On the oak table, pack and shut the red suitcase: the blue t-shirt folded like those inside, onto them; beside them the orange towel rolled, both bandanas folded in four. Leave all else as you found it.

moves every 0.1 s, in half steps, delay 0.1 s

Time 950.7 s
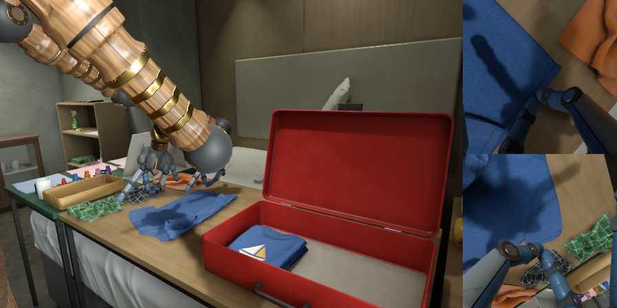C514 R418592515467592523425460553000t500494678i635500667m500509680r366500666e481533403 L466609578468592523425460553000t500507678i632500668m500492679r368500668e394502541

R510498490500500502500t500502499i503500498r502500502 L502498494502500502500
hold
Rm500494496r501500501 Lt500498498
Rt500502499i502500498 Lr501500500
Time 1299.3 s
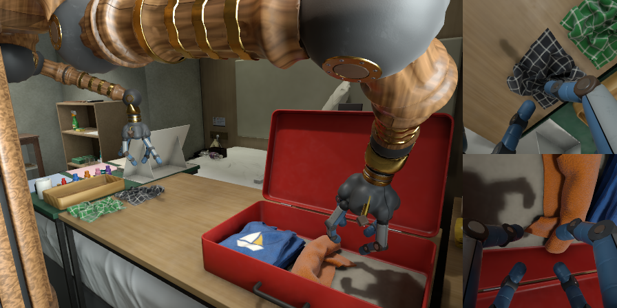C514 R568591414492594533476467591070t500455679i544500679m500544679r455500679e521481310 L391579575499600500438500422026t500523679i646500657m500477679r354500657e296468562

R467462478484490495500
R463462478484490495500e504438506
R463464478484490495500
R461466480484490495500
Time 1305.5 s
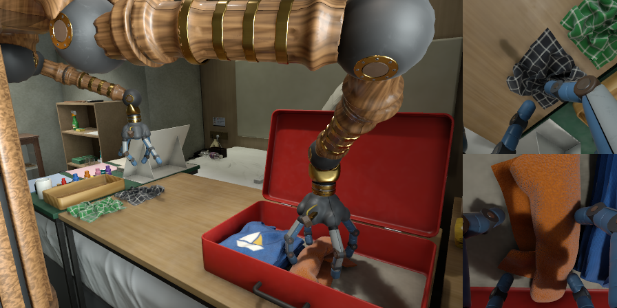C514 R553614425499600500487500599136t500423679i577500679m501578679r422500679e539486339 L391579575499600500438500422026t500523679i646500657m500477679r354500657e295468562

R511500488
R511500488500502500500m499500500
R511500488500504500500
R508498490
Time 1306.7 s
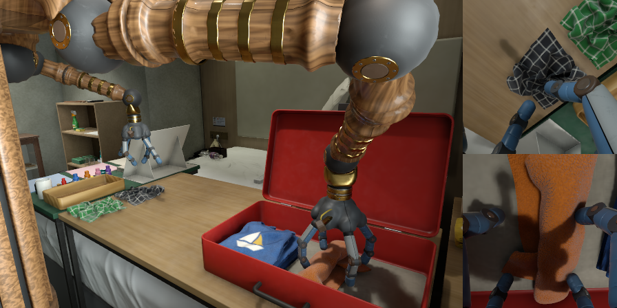C514 R561614418499600500494500600136t500423679i577500679m500578679r422500679e537486335 L391579575499600500438500422026t500523679i646500657m500477679r354500657e296468562

R509496488500504498500
R509496488e500492498
R508496490500502500500
R508496490500502500500
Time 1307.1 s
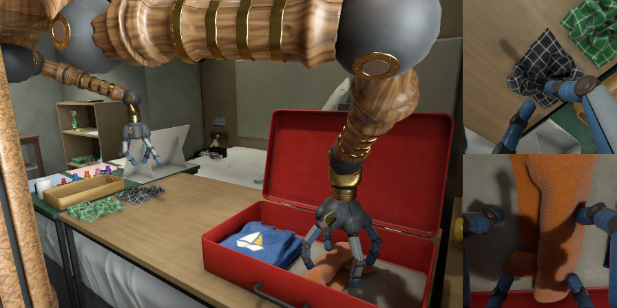C514 R563613416500600500495500600136t500423679i578500679m500578679r422500679e536485334 L391579575499600500438500422026t500523679i646500657m500477679r354500657e296468562

R506496492500502500500
R502498494500502500500
hold
hold
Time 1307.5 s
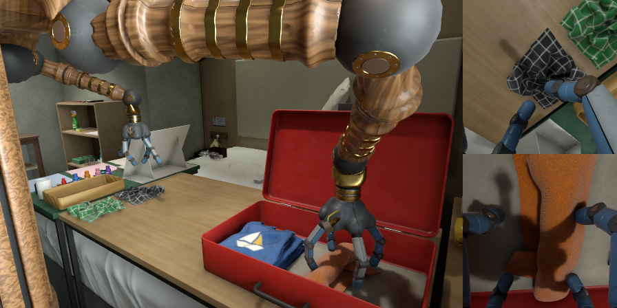C514 R564613415500600500497500600136t500423679i578500679m500578679r422500679e536485333 L391579575499600500438500422026t500523679i646500657m500477679r354500657e295468562

hold
R500498498498500498500t500494500i506500500m500505500r495500500
R500496496498498496500t500489500i511500500m500511500r489500500
R500496496496498494500t500488500i512500500m500512500r488500500
R500496494494498494500
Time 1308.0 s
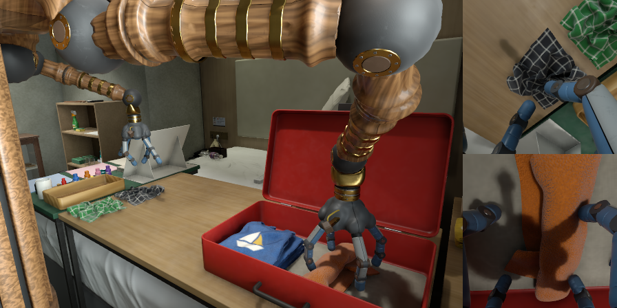C514 R564613415502600499496501600156t500412679i587500679m500588679r413500679e536484333 L391579575499600500438500422026t500523679i646500657m500477679r354500657e296468562

R500494492492498492500t500497500
R500494492492498490500m500501500
R502494492492498490500
R502496490490498490500
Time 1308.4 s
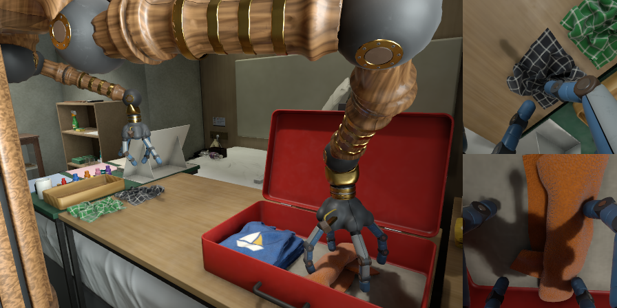C514 R565612413509599493495507600162t500409679i591500679m500591679r410500679e537482335 L391579575499600500438500422026t500523679i646500657m500477679r354500657e296468562

R502496490490496492500
R504494490492496492500
R506492490492498490500
R507492488490500490500i500499500e511488525
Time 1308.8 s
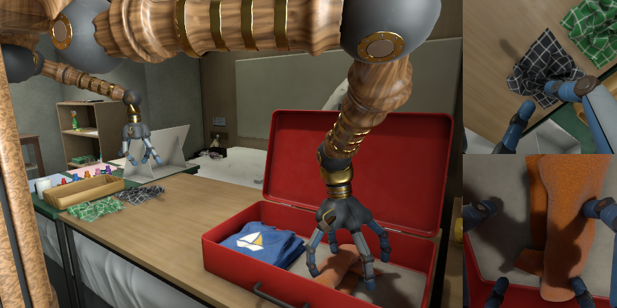C514 R567611411516598487494514599162t500409679i591501679m500591679r410500679e538480337 L391579575499600500438500422026t500523679i646500657m500477679r354500657e296468562

R506492490490498490500
R506492490490498490500
R509494488490498490500
R511492488492498490500
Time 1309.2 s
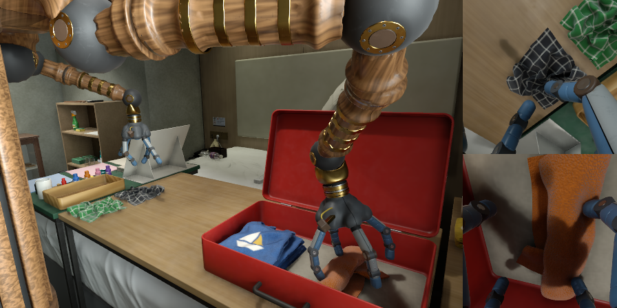C514 R569610408524595481494521597162t500409679i591500679m500591679r410500679e540477341 L391579575499600500438500422026t500523679i646500657m500477679r354500657e296468562

R509492488492498490500
R509492488490500490500
R508492490490500490500e505508514
R506492492490498490500e504514510
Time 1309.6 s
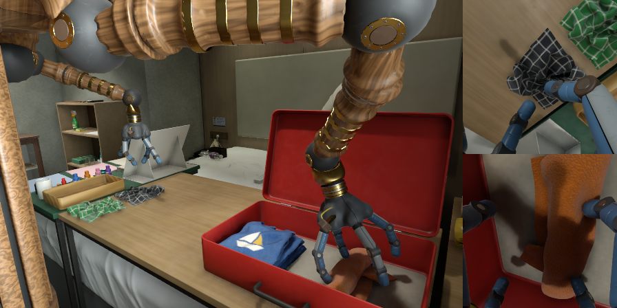C514 R572608406531592475495528596162t500409679i591500679m500591679r410500679e541477343 L391579575499600500438500422026t500523679i646500657m500477679r354500657e296468562

R506494490490498490500e502516504
R506494492490498490500e502522506
R504494492490500490500
R502494494492500490500
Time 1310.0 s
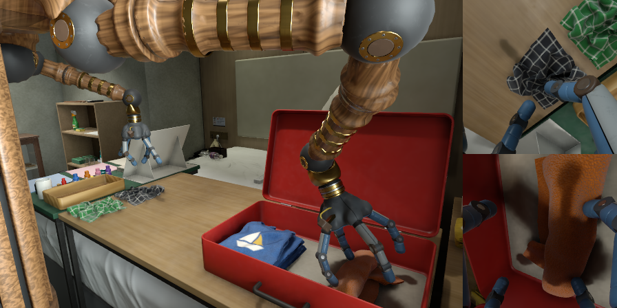C514 R574607404538587469496535594162t500409679i591500679m500591679r410500679e541480344 L391579575499600500438500422026t500523679i646500657m500477679r354500657e295468562

R504494494492500490500
R504494494490500490500
R504494494490500490500e507512522
R504494496490498490500e503522514
